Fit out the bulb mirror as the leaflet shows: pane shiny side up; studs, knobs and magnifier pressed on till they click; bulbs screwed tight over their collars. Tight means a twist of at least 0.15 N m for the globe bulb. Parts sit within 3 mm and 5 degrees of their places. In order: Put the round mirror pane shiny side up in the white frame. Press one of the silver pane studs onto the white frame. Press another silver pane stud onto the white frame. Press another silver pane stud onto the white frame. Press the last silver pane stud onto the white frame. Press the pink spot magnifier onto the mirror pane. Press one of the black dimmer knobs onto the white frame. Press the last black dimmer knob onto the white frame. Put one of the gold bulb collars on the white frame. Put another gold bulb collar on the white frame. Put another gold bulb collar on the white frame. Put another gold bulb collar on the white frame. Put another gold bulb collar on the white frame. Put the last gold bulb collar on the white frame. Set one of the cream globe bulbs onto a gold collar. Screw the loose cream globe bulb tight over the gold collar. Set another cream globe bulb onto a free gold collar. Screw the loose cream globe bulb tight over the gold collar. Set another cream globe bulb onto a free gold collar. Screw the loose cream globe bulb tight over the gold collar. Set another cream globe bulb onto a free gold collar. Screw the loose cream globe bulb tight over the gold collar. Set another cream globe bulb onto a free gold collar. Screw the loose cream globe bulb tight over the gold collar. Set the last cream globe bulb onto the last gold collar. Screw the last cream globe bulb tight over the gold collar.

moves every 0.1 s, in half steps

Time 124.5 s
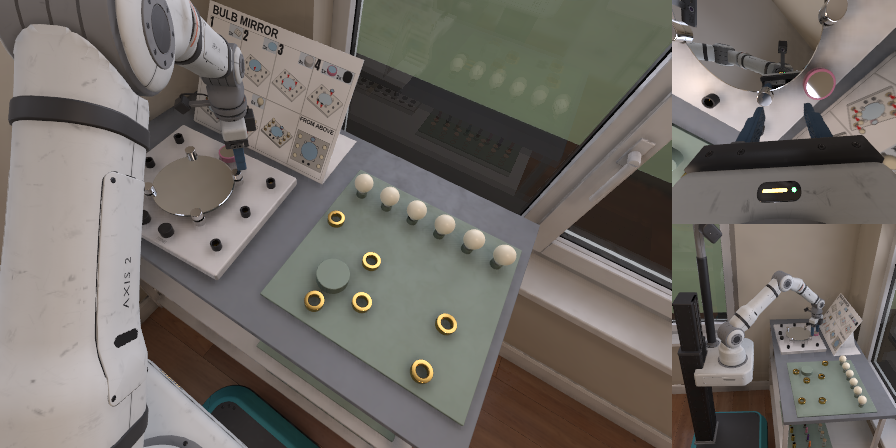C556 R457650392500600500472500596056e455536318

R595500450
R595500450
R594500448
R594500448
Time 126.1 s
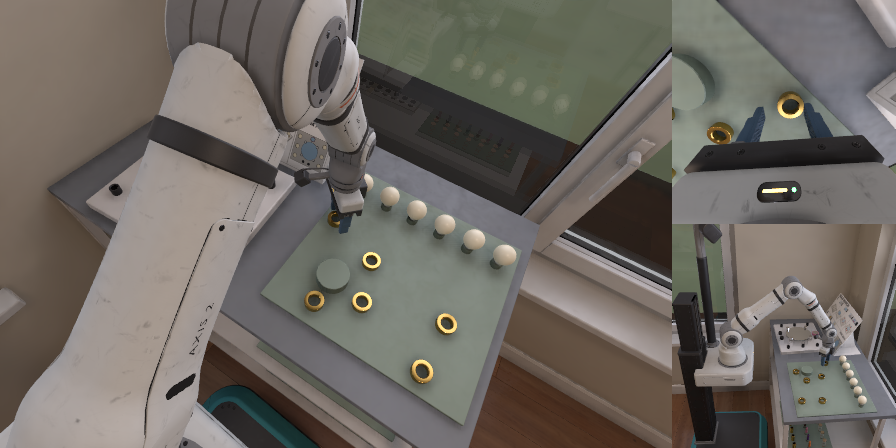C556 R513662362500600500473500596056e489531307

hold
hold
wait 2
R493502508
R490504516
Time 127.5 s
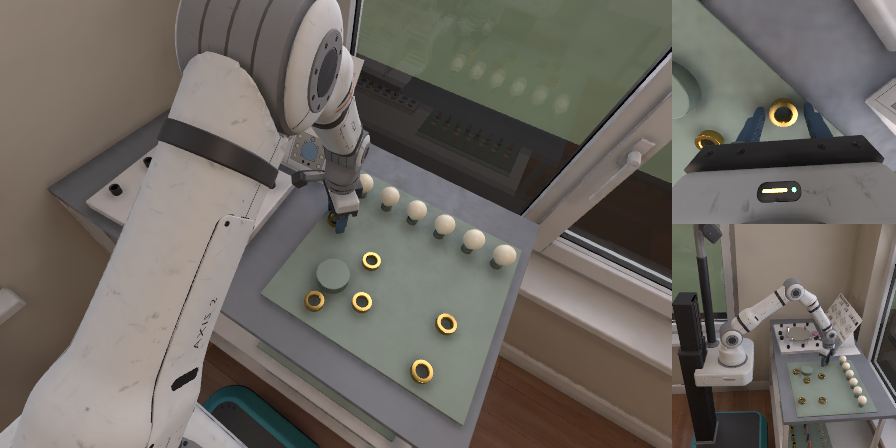C556 R512666364500600500473500596056e488534310

R500500500500500500460
R500500500500500500460
R502500499500500500460
R500500497500500500490
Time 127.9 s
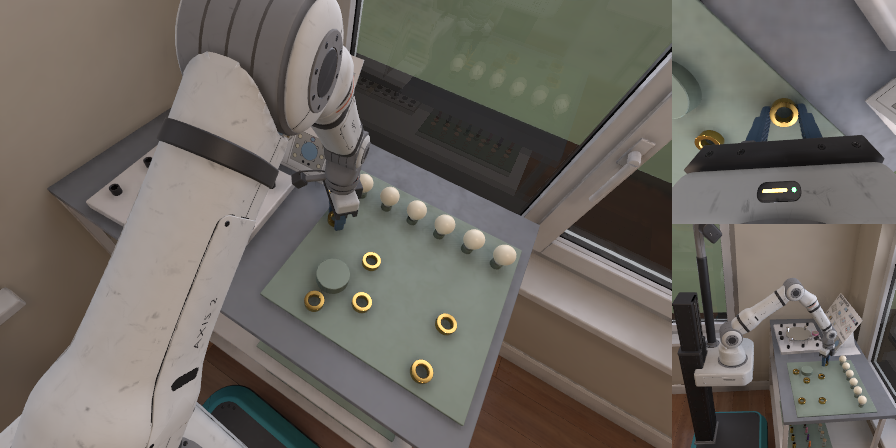C556 R512666364500600500473500596038e488534310

R500500500500500500490
R498494501500500500490
R497470502
R491440502
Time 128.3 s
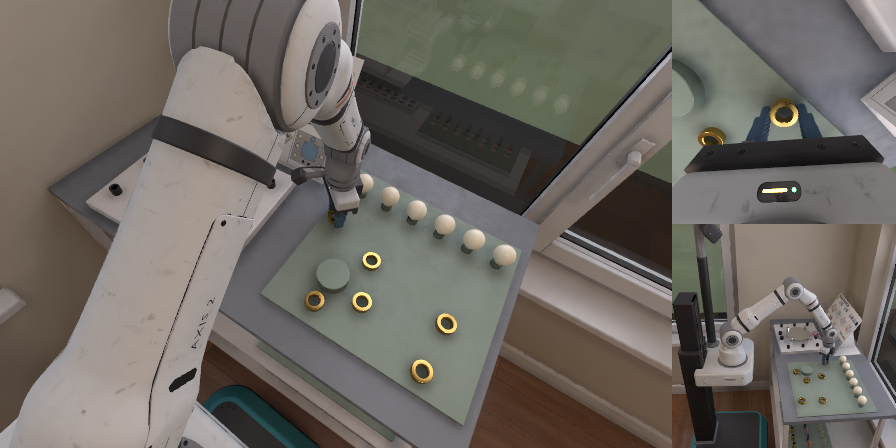C556 R512664364500600500473500596038e488533309

R470426514
R443430528
R421454542
R411476548
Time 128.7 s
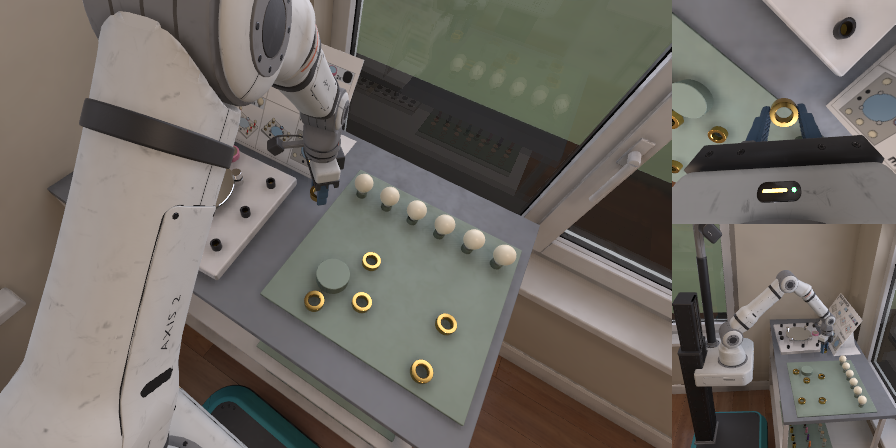C556 R501650370500600500473500596038e480526306

R405492550
R402498550
R402500550
R403498552
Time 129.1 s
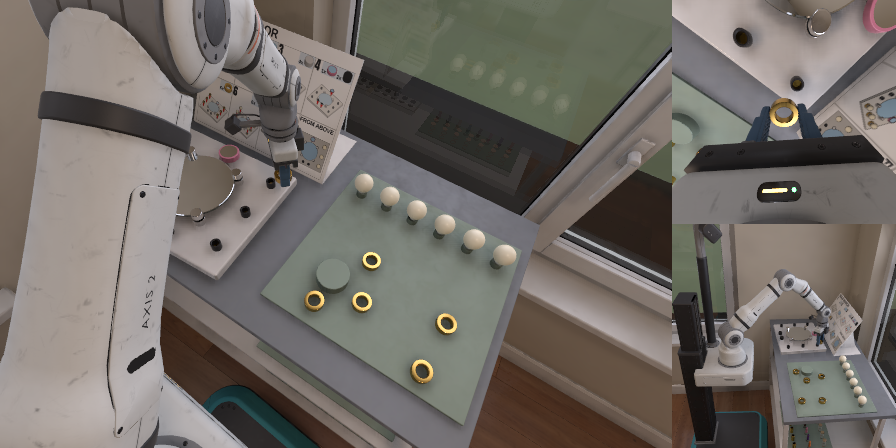C556 R478650382500600500473500596038e469529311

R405498550
R405500550501498502500
R403500552
R403500552
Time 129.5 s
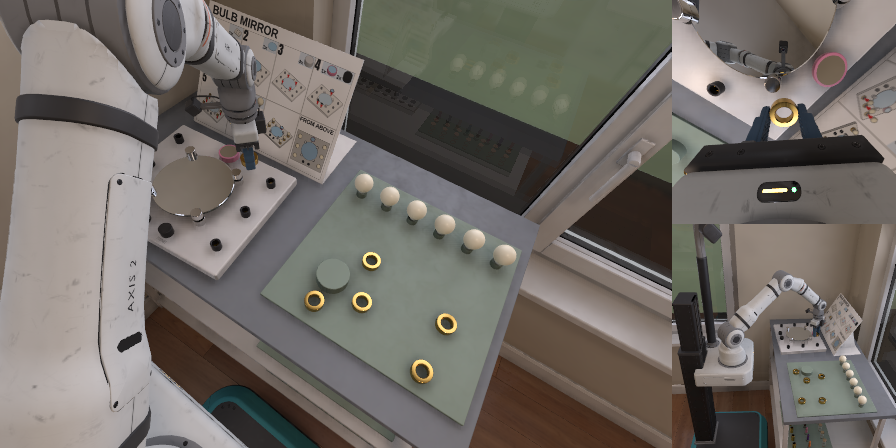C556 R458650393500600500472500596038e458534317

R403498552
R405498550
R405498550
R405500550
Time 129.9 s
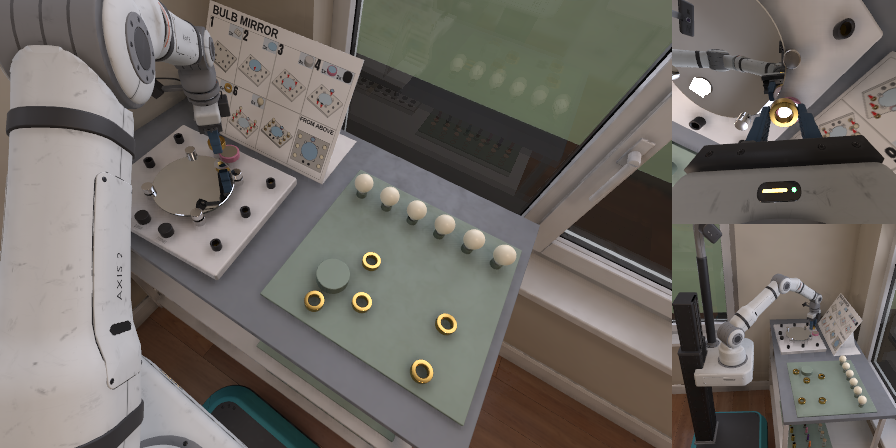C556 R437649404500600500472500596038e447543322

R402500550
R403500549500498500500
R411502548
R421508542
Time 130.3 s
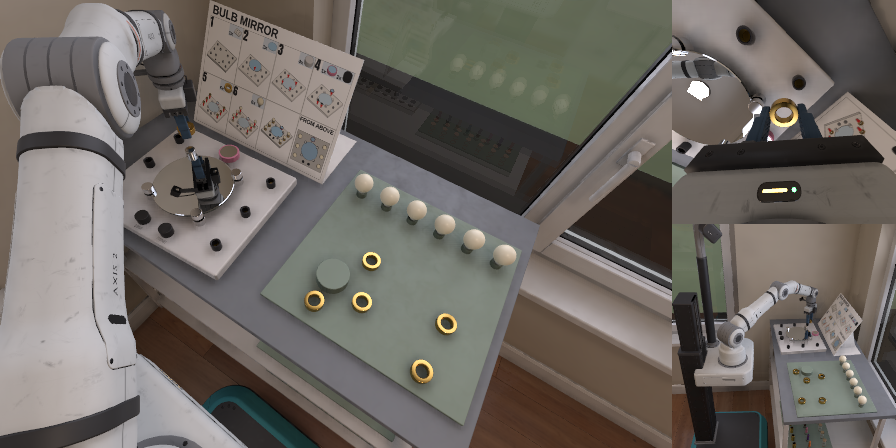C556 R418650414500600499471501596038e437559327

R444518529
R465524517
R486518508
R495510504
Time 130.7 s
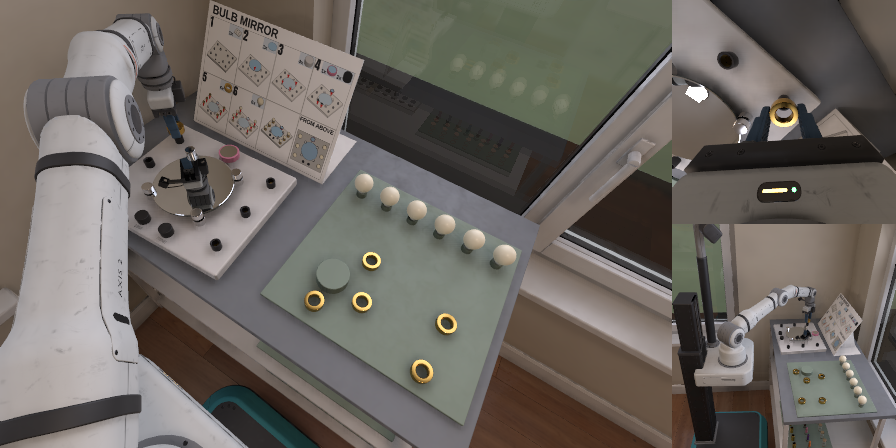C556 R411654418500600500471500596038e432572330

hold
hold
hold
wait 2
R499510498
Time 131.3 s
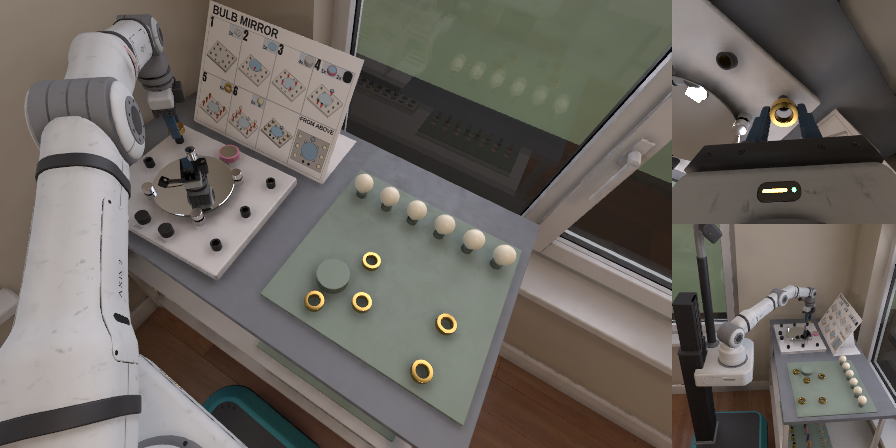C556 R411654418500600500471500596038e432572330

R498522497
R498526497
R499522498
R500520500
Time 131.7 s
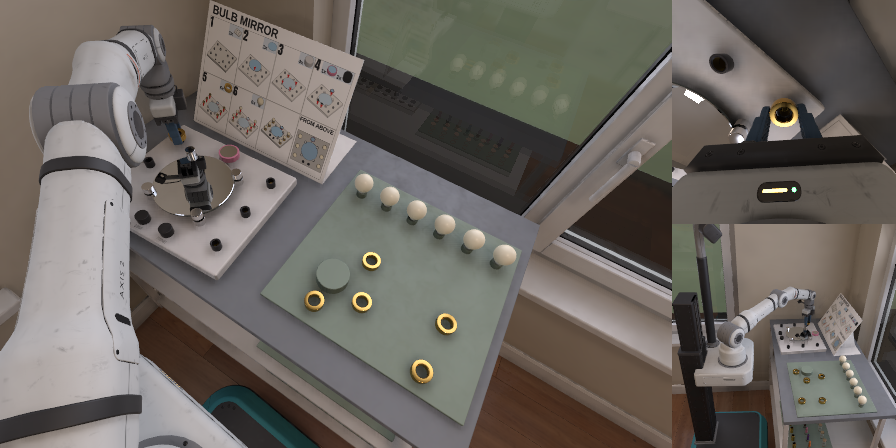C556 R411659417500600500471500596038e432574330

R498520501
R500516500
R500510500500500500514
R500502500500500500512
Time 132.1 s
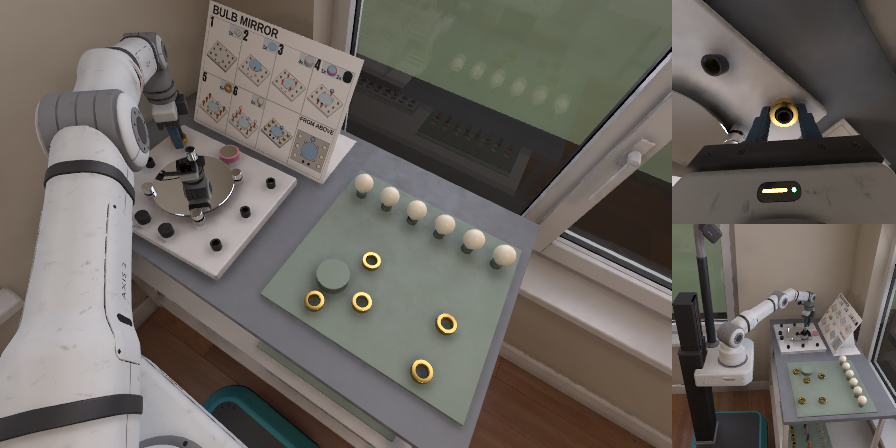C556 R411662417500600500471500596038e432576331

hold
hold
hold
hold
R503470498
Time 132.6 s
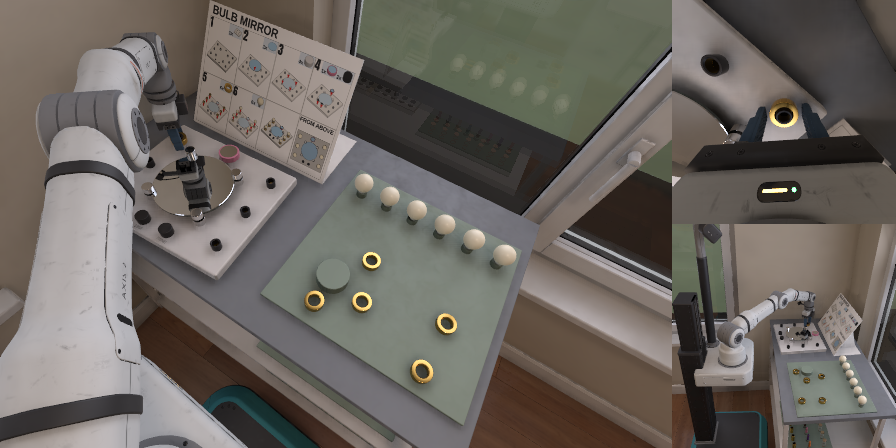C556 R411662417500600500471500596050e432577331

R514442492
R540438473
R566456455500500500506
R583476444
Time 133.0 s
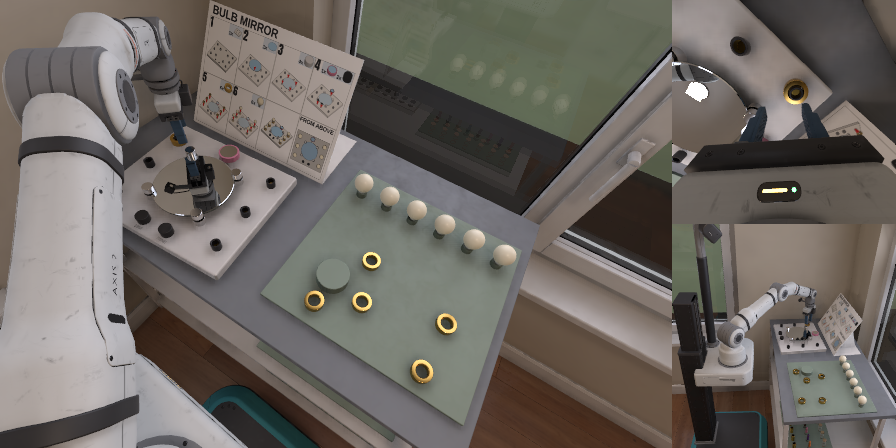C556 R418652412500600500471500596050e436559327

R588490440
R589498442
R589500442
R589500439
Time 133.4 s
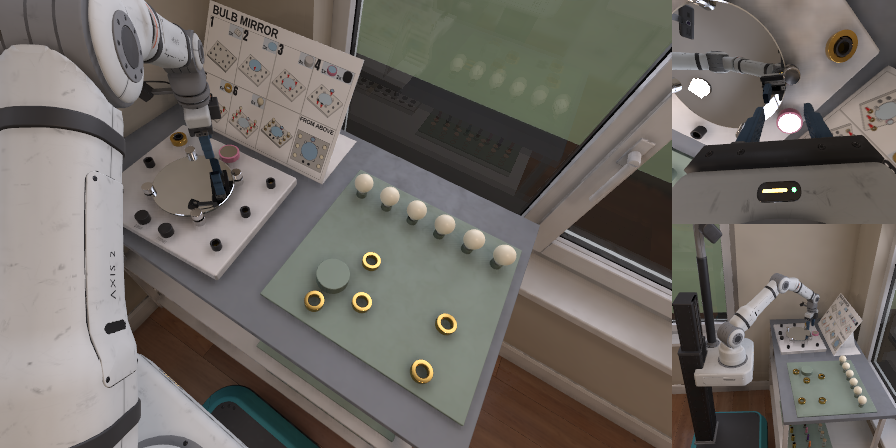C556 R435651401500600500471500596056e446542321

R589500439
R591500440
R591500440
R588500440
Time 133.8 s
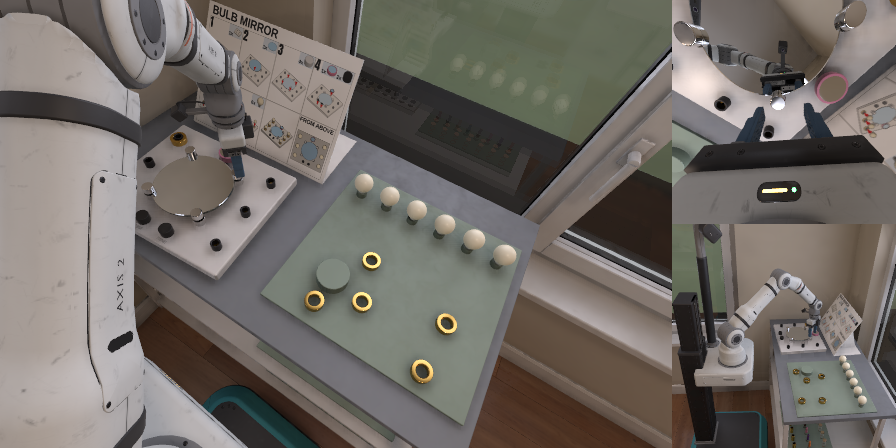C556 R456651387500600500471500596056e456532315

R588500440
R589500442
R591500440
R591500440
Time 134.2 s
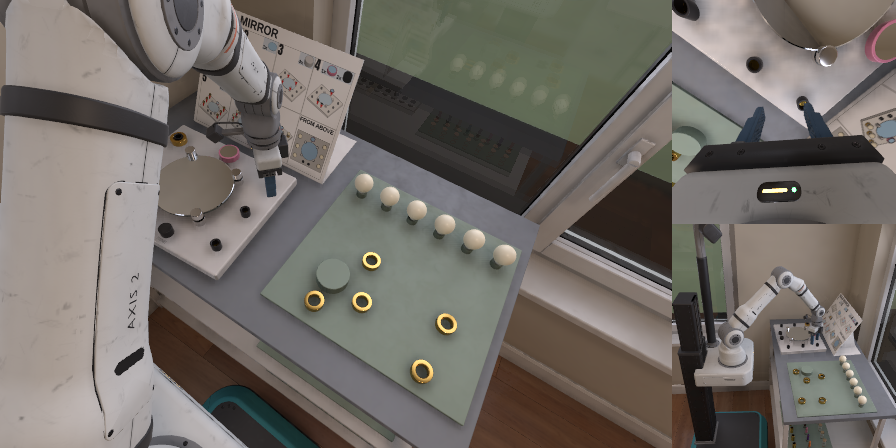C556 R475651374500600500471500596056e466525309

R591500440
R588500440500498500500
R588500440
R589500439
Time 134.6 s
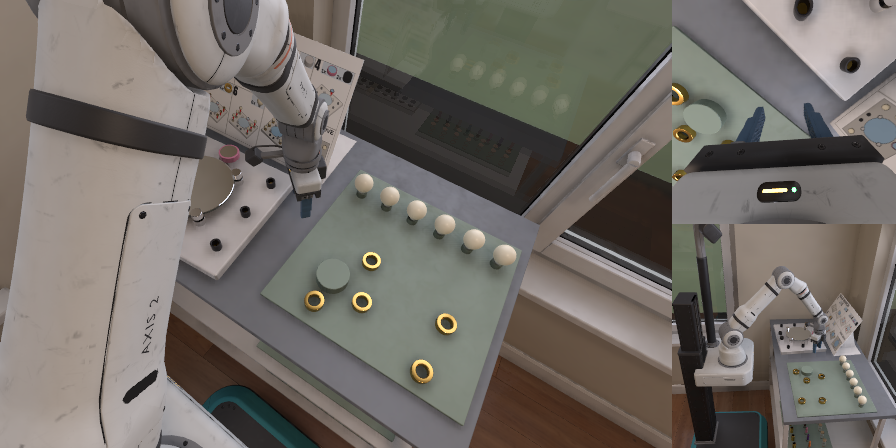C556 R494651362499600501471499596056e477521302

R591500440499500498500
R591498440
R589500439
R589502442
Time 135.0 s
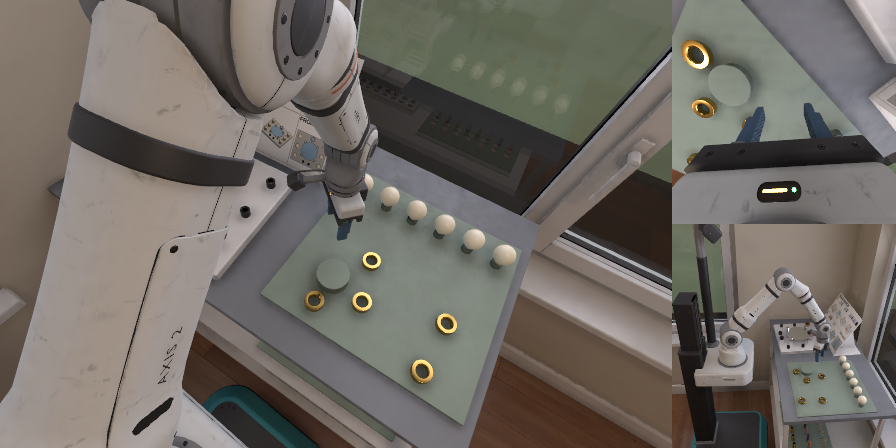C556 R513651349499600500471499596056e487519296

R586510441
R575528450
R558544461
R532548479
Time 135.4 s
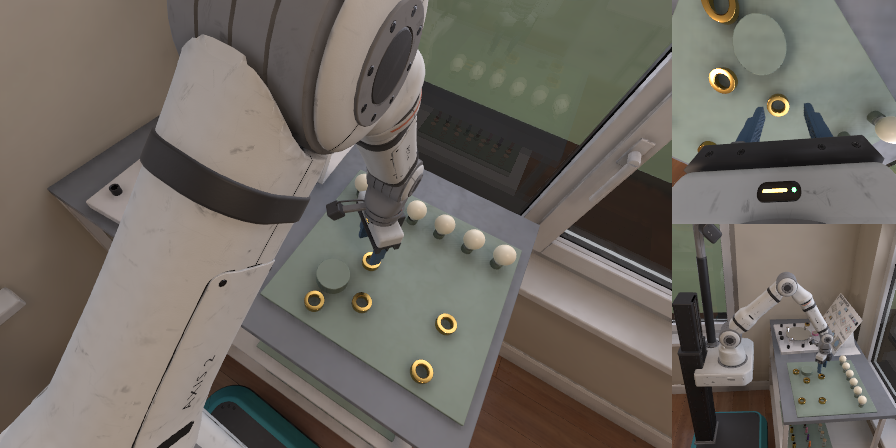C556 R529656338499600500471499596056e497522293

R512542493
R502528499
R500512500
R500502500
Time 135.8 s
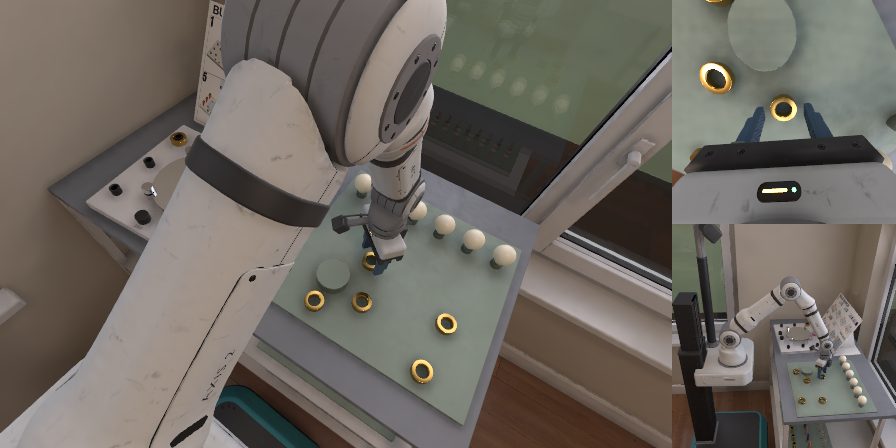C556 R531663337499600500471500596056e500526295

R500500500
hold
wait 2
R500508500
R502516499
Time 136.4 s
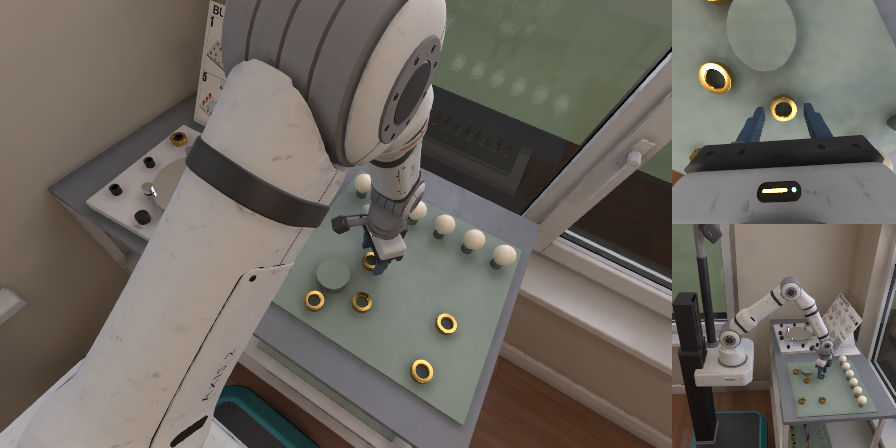C556 R531663337500600500471500596056e501526295

R502520499
R500516500
R500508500
R500502500
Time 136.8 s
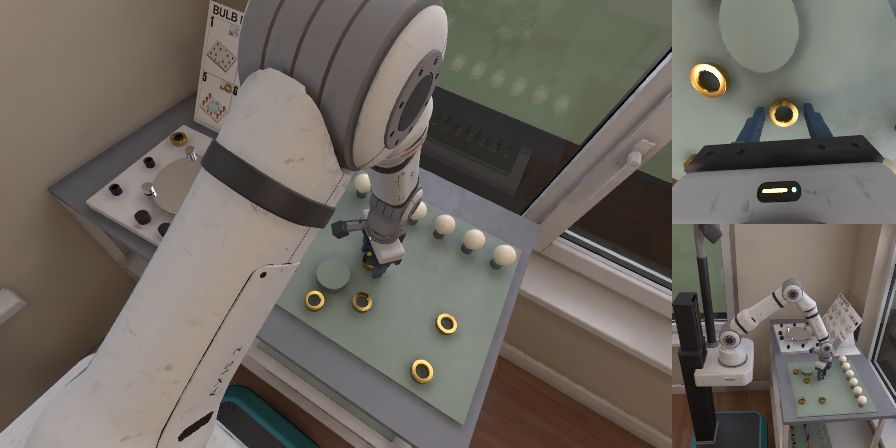C556 R531666337500600500471500596056e502528297

hold
R499500498502500499460
R499500498502500499460
R499500498500500500460
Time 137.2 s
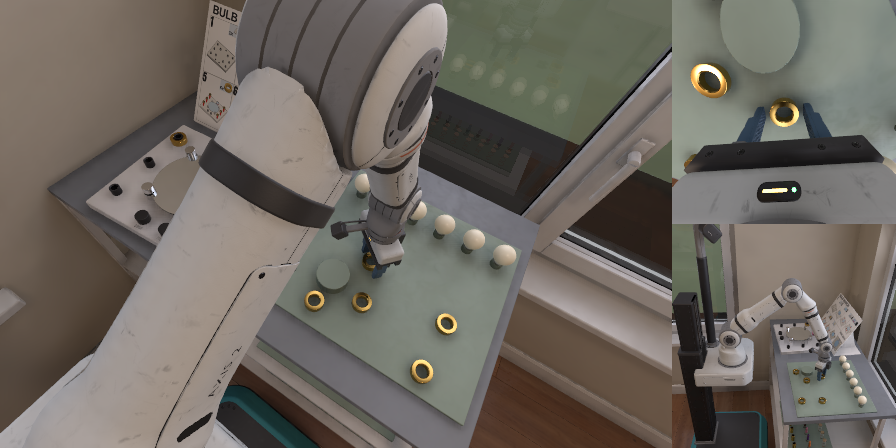C556 R531666337500600501470499596049e502528297

R500500500500500500460
R501500502500500500460
R500500500500500500490
R498484501500500500490
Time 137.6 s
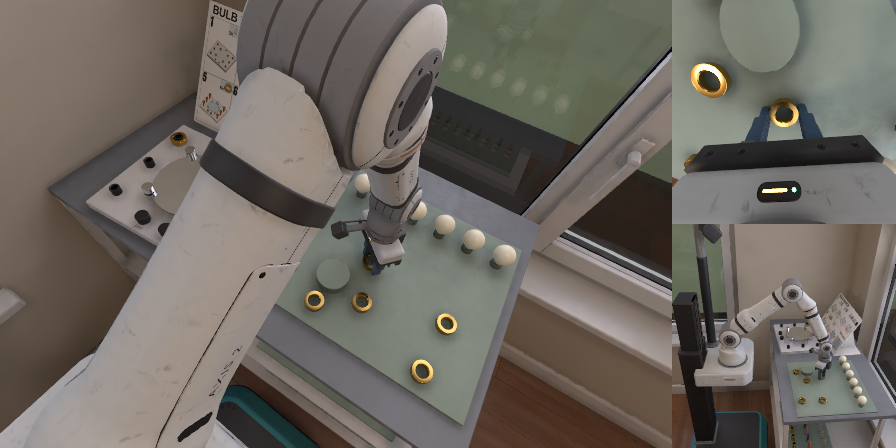C556 R531666337500600500470500596039e502528297

R494452502500500500490
R476428509
R449424520
R424442533
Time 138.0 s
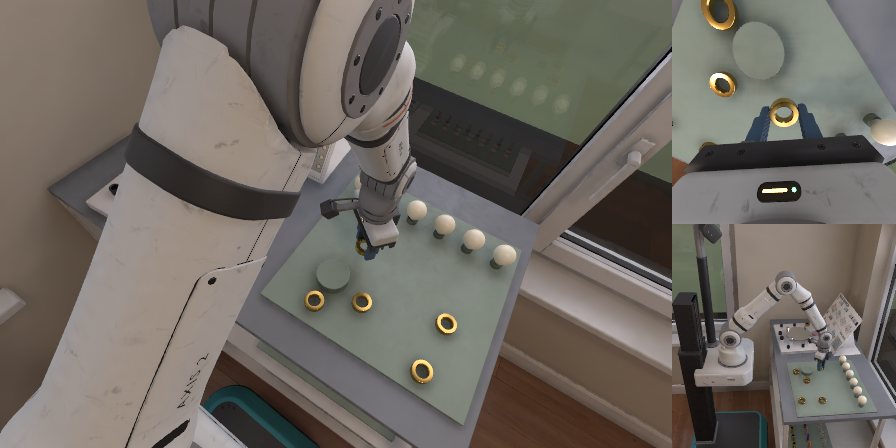C556 R524652340501600501471500596039e495520292

R406470542
R398490545
R395498545
R395498545
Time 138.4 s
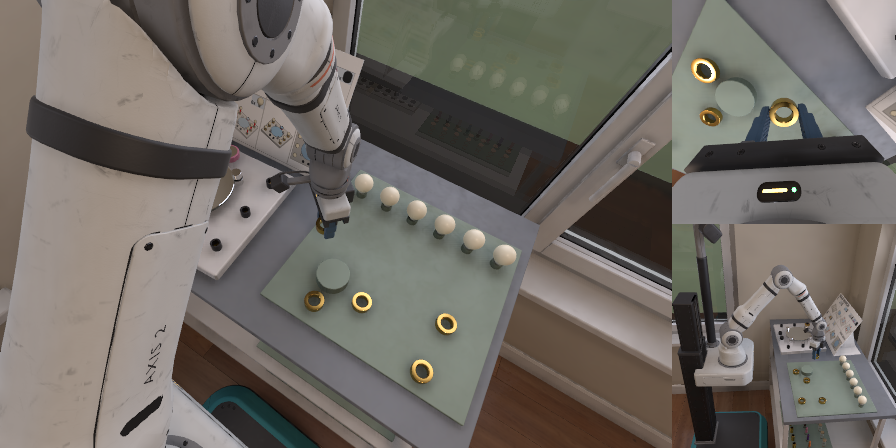C556 R505650348501600500470500596039e482517296

R395498545
R397500547
R395500548
R394500546
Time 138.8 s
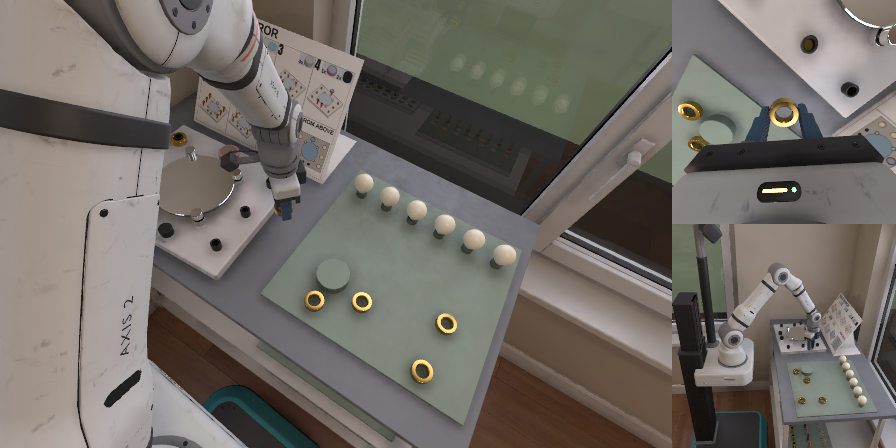C556 R480650360501600500471500596039e470518301

R395500545501498502500
R397500544
R397498547
R397500547
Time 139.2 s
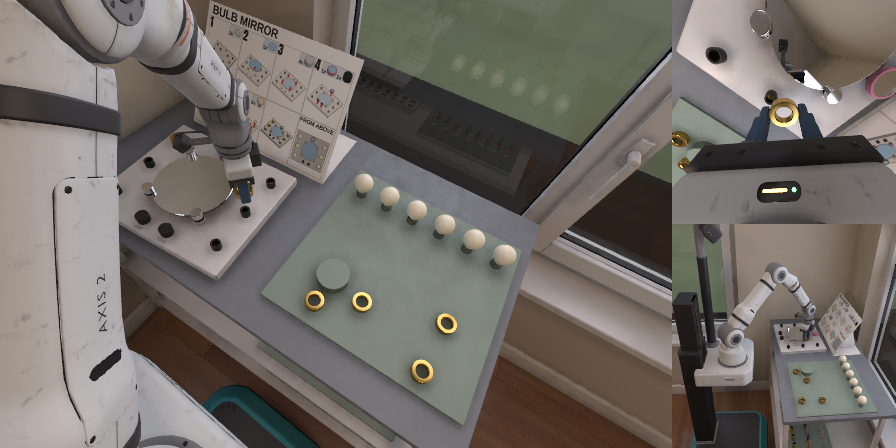C556 R461650368501600500470500595039e458521305

R395500545
R395500545
R397498547
R395498545
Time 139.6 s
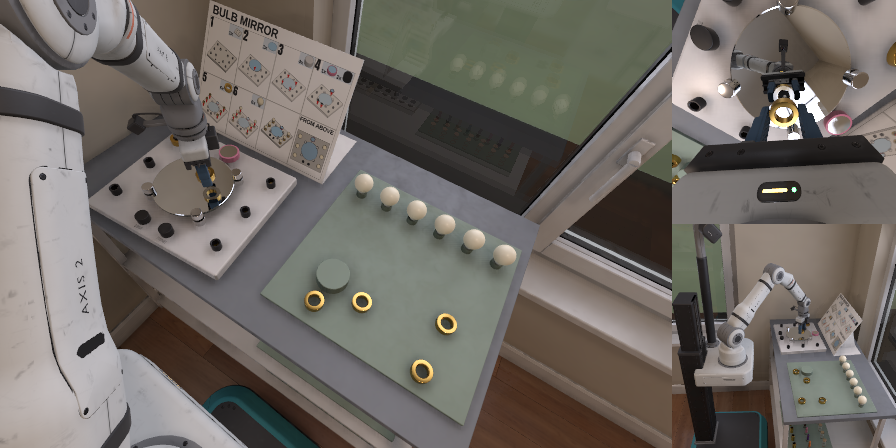C556 R436650379501600500470500595039e446527310

R395498545
R395500545
R397500547
R400500544
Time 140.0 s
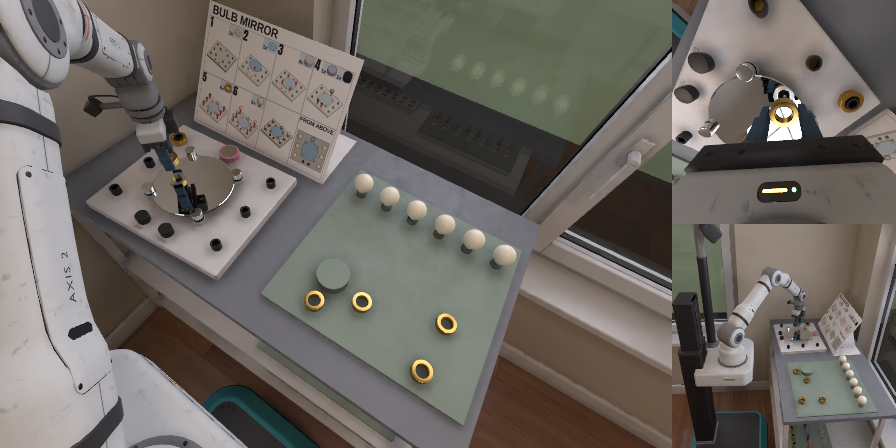C556 R414650389501600500470500595039e435535315

R404502540
R424512533
R451524521
R476524512
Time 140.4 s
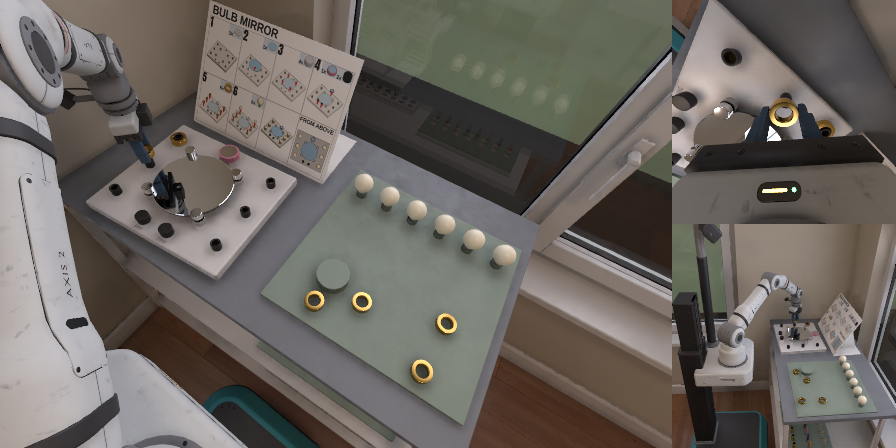C556 R400653395501600500470500595039e426546319

R490514503
R497504502
R500502500
hold
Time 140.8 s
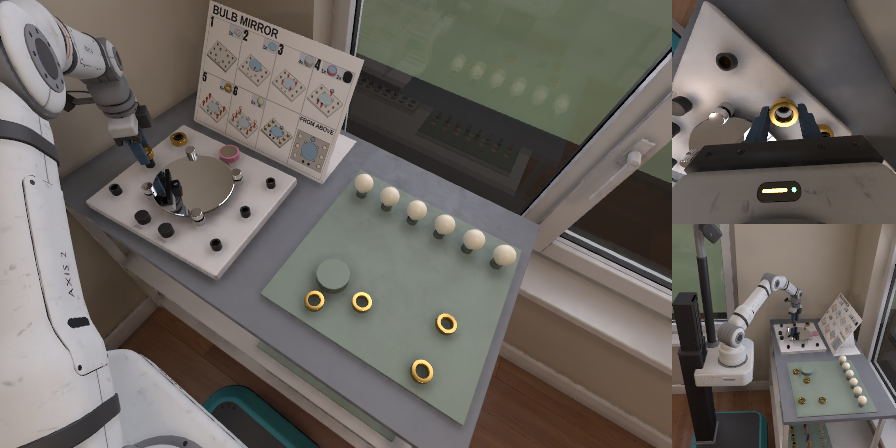C556 R399655395500600500470500595039e426548319

hold
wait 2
R502508499
R502516499
R502522499
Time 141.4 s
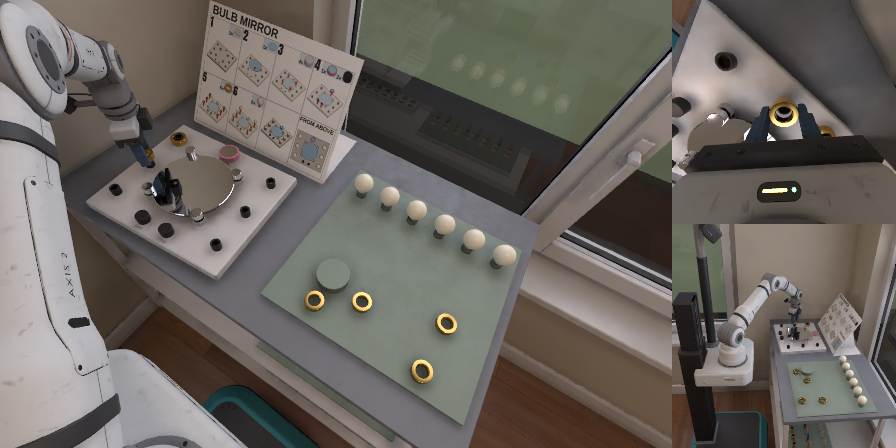C556 R399656395500600500470500595039e425549320

R500520500
R500520500
R499522498
R499516498
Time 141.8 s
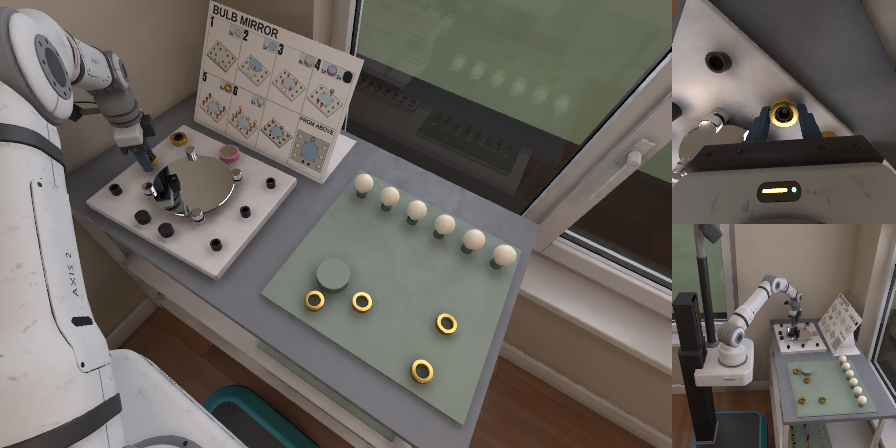C556 R399661395501600501470500595039e425551321

R499510498498500501514
R499504498498500501511
hold
hold
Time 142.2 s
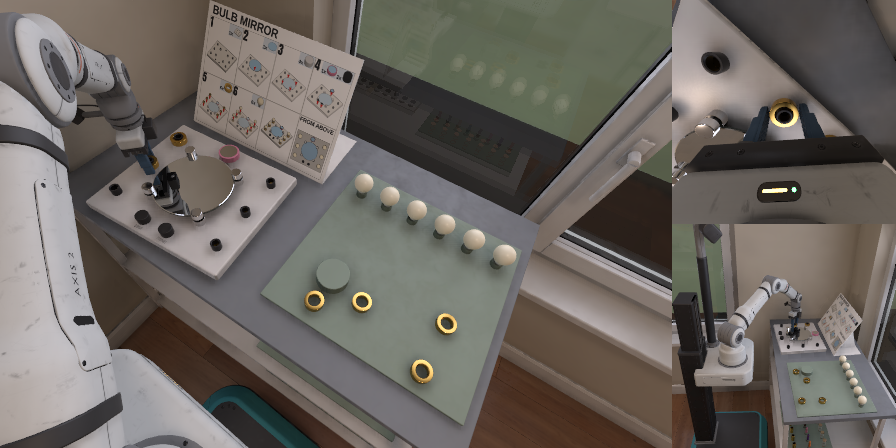C556 R399662395500600500470500595048e425552321

hold
hold
hold
hold
R506470498
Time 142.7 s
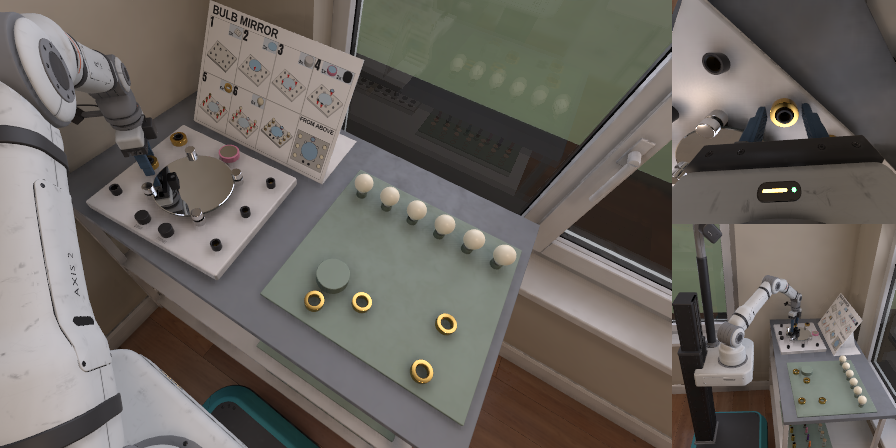C556 R399662395500600500470500595050e425552321

R514442492
R542438472
R569458452500500500506
R589478445
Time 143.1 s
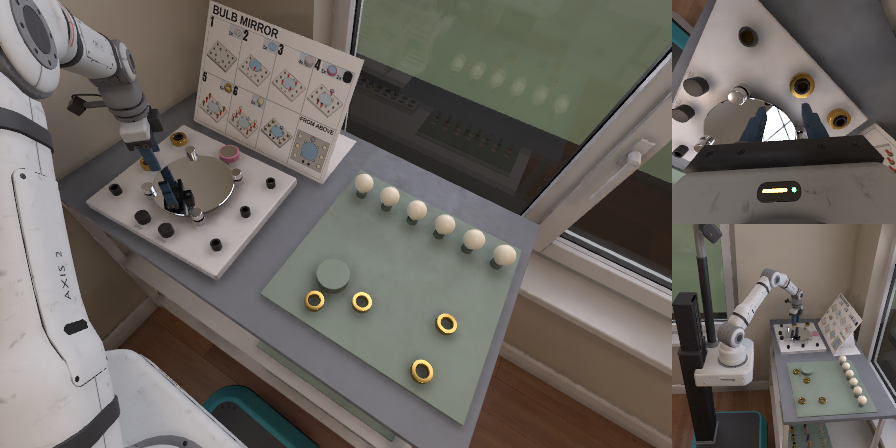C556 R410651388500600500470500595054e430539316

R593492441
R592500439
R592500439
R592500439
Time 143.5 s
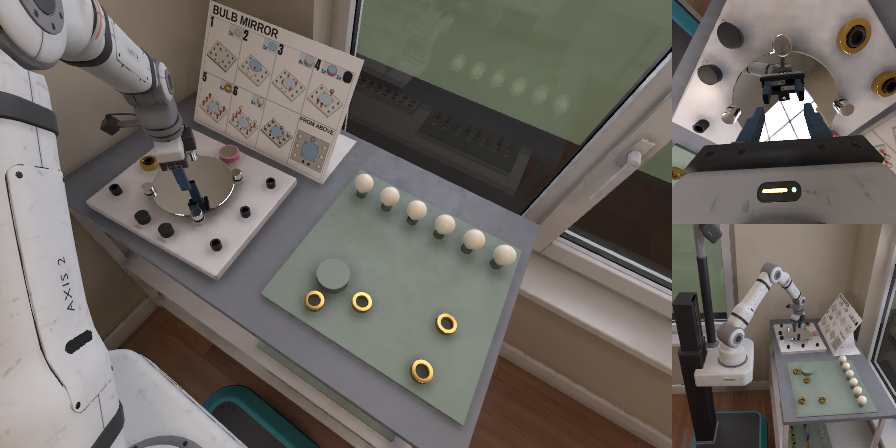C556 R429650375500600500470499595056e441527310

R593500441
R593500441
R594500438
R594500438
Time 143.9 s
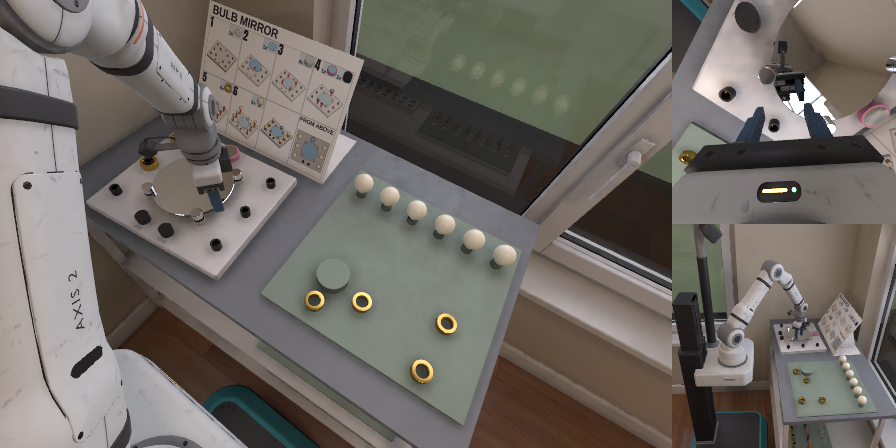C556 R449650362499600500470499595056e451520304

R592500439
R593500441
R593500441499502498500
R592500439
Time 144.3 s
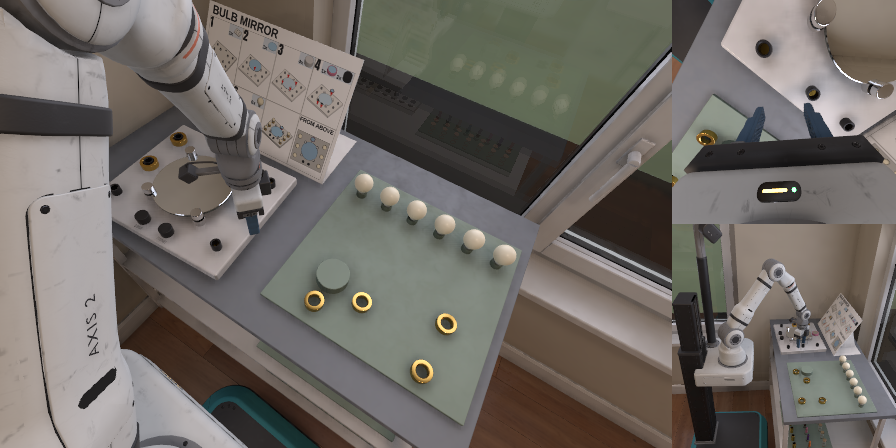C556 R467650351499600500470500595056e462514298

R592500439
R594500438
R595500440
R593500441
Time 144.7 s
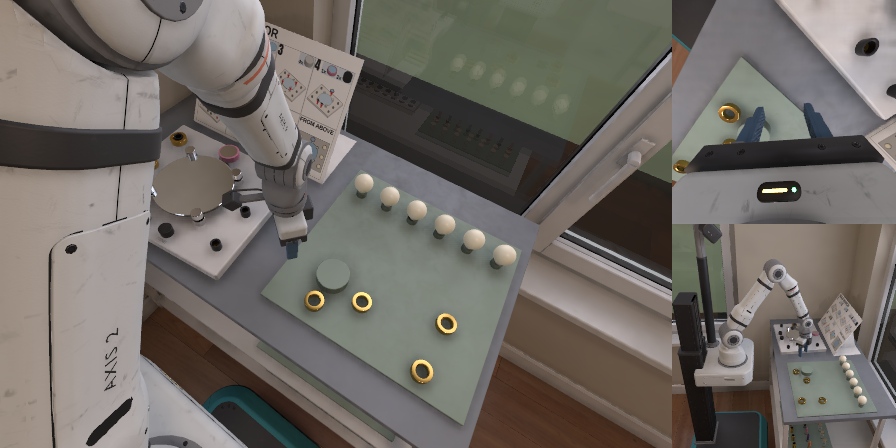C556 R489650337499600500470500596056e473511292

R592500439
R592500439
R595500440
R595502440
